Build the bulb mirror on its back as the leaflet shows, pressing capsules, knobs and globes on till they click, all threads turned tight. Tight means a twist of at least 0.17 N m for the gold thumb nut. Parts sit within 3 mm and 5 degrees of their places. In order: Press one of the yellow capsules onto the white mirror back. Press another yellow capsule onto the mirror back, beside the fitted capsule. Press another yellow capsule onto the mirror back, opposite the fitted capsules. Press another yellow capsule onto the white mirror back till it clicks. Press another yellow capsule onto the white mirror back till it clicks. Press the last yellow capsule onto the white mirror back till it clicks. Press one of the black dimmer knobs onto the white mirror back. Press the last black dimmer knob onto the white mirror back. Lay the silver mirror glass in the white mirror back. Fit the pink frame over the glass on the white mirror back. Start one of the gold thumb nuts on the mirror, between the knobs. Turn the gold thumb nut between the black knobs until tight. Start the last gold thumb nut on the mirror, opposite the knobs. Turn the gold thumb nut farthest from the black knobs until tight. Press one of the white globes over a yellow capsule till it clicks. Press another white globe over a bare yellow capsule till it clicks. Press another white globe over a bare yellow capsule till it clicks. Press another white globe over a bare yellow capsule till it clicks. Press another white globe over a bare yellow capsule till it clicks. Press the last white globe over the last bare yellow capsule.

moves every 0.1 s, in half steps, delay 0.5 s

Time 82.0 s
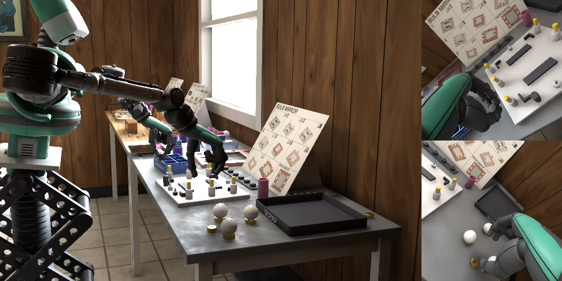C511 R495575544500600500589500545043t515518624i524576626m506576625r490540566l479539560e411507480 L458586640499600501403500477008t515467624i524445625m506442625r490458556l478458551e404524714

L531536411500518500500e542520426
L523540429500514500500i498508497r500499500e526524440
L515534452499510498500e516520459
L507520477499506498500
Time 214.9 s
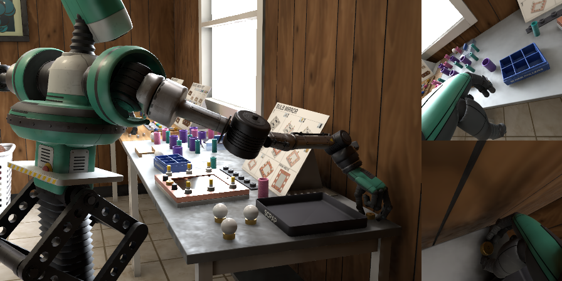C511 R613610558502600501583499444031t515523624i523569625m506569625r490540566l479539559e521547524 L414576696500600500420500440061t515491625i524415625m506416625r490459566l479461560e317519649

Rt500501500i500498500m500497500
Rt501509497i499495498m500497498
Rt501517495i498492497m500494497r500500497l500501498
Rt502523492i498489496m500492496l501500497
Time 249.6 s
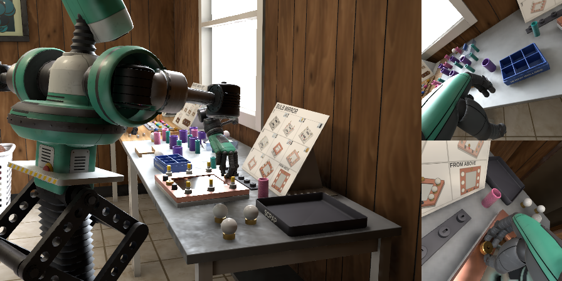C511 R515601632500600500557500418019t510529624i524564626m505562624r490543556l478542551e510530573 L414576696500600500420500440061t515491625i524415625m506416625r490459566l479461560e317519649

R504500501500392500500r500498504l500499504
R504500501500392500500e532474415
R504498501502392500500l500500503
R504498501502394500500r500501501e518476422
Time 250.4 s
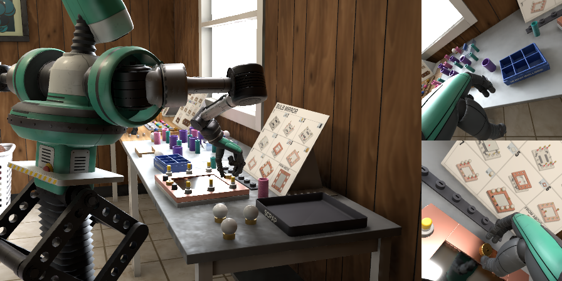C511 R515600632500600499582500558032t515523625i524570626m506570625r490539564l478539558e525517544 L414576696500600500420500440061t515491625i524415625m506416625r490459566l479461560e317519649

R502500500500452502500
R503496503502454500500e503516495
R501496502502452500500e509556478
R500500500500444502500e508582481
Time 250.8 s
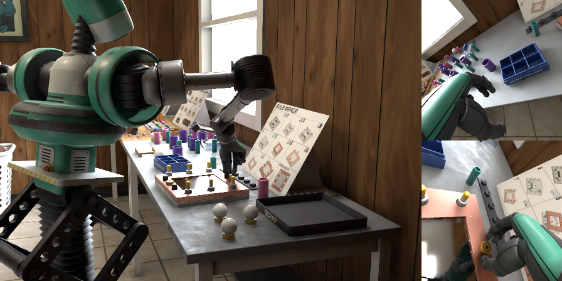C511 R514601632501600499519501598032t515523625i524570626m506570625r490540565l478539560e526509537 L414576696500600500420500440061t515491625i524415625m506416625r490459566l479461560e317518649

R498500500500436502500e502586490
R498500500501432502500e496578507
R500498500502418500500
R498498500502402500500
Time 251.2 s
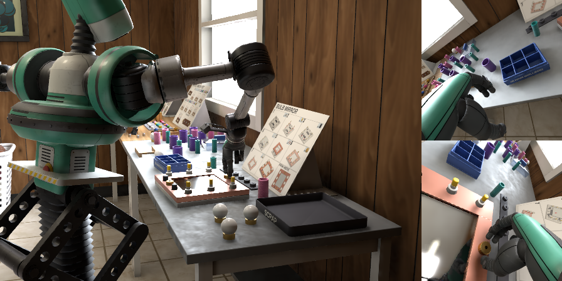C511 R515600633501600500483501599032t515523625i524570626m506570625r490540566l478539560e527512536 L414576696500600500420500440061t515491625i524415625m506416625r490459566l479461560e317519649

R496498501502392500500
R496500501502390500500e462514608
R496502501500390500500
R496500501500392498500e442494616
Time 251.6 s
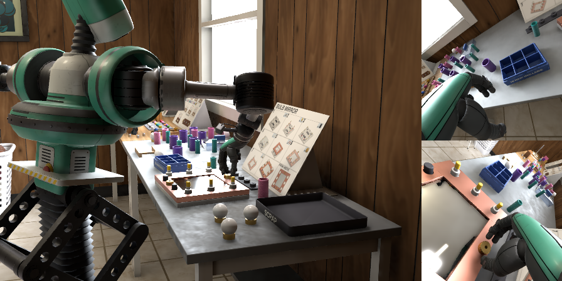C511 R515600633500600499440501580032t515523625i524570626m506570625r490540566l478539560e526528538 L414576696500600500420500440061t515491625i524415625m506416625r490459566l479461560e317519649

R494504499500392498500
R498504500501396496500
R500504500499432498500
R502500500497472495500
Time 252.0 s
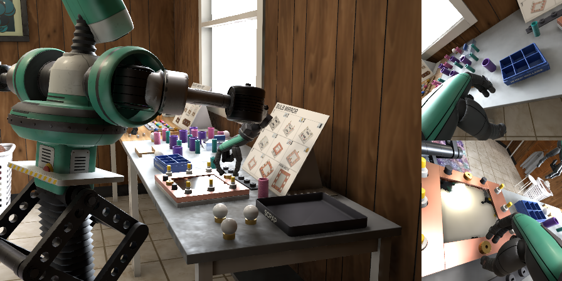C511 R515600633500600501401500514032t515523625i524570626m506570625r490540566l478539560e518532559 L414576696500600500420500440061t515491625i524415625m506416625r490459566l479461560e317518649

hold
R502500499
Rt500503500i500497500m500497500
R502500499t500506500i500494500m500495500
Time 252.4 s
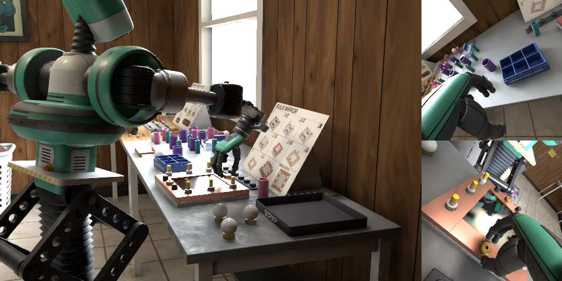C511 R514601633498600501418499442032t515523625i524570626m506570625r490540566l478539560e506532576 L414576696500600500420500440061t515491625i524415625m506416625r490459566l479461560e317519649

R503500497i500494500m500495500
R503500497t500505500i500494500m500494500
Rt500500499i500494500m500495500
Ri500498500m500494500
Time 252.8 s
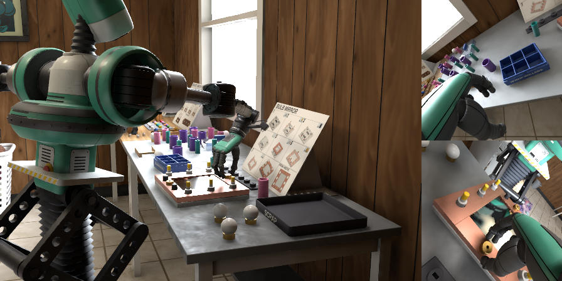C511 R514601633500600500422500438031t515523625i524570626m506570625r490540566l478539560e505532577 L414576696500600500420500440061t515491625i524415625m506416625r490459566l479461560e317519649

Rt501505499i500496499m500498499
R502500500500508500500t501514497i499493497m500496497r500501498l501501498
R502500500500522500500t502520495i498490497m499493496r500500497e513494489
R502500500500552500500t502521494i498489496m499491496l501500497
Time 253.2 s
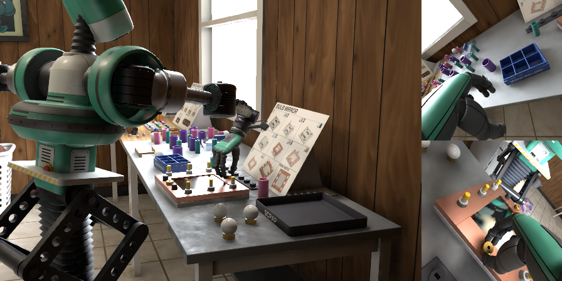C511 R515601632501600500422500438020t515528625i524564626m506563626r490540566l478539560e506532577 L414576696500600500420500440061t515491625i524415625m506416625r490459566l479461560e317519649

R504498501500584500500r500500497l500500497
R504498501500602500500t503519494i498488496m500490496r500500497e564498404
R504498501500608500500t503518494r500500497l500500498
R506498501500608500500r500500497l501501498e553490389
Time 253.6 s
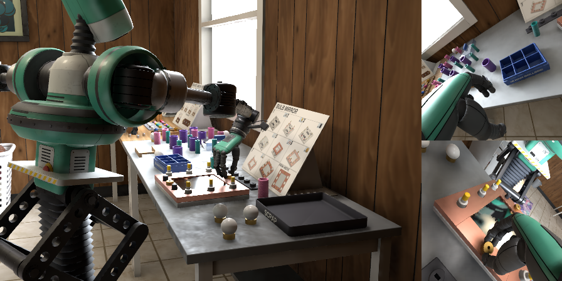C511 R515601632501600500419500441017t514530624i524562626m506562625r490540565l479539558e507532576 L414576696500600500420500440061t515491625i524415625m506416625r490459566l479461560e317519649

R506498499502608500500
R508498500502608499500r499501498l500501498
R508498500500606498500e521464419
R508498502502590499500e512450447
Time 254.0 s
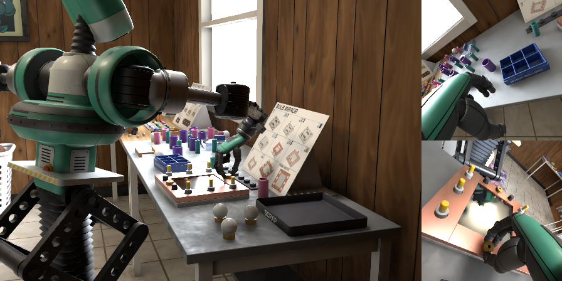C511 R515602632501600499400501499015t514532624i525563626m506562625r491540561l479540555e519531558 L414576696500600500420500440061t515491625i524415625m506416625r490459566l479461560e317519649

R508498502502572499500i497486495m500491496r500501499l500501498e507450471
R510500500500562498500e503452486
R510500500500560498500e501458494
R510500500501558496500t500518494r500501499e500478490
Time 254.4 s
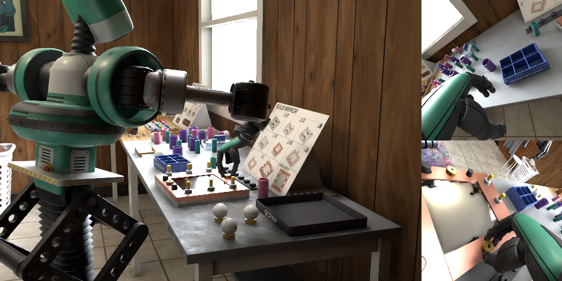C511 R515602632501600498429502571015t515532624i525563626m506561625r490540558l479541553e526527538 L414576696500600500420500440061t515491625i524415625m506416625r490459566l479461560e317519649

R510500500501558496500e500500490
R510500500500558498500e501510496
R510500500500566498500
R510500500501582496500m499493497r500501499
